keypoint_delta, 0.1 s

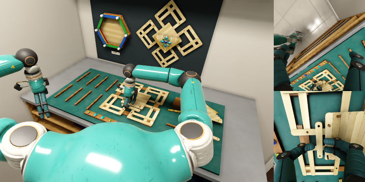R -28 665 738, -1 100 -1, 41 1 91, 20, tips 0 -19 130, 12 18 131, -12 18 131. L -412 524 583, -1 100 1, -37 -1 93, 126, tips 0 88 138, 12 -86 139, -12 -87 139. Base. Camera 1507, 1 60 80, 100 -2 0

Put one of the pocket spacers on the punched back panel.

R500504500498500496502500504t500500500i500501500m500500500 L500500500t500500500i500500500m500500500 B500500500
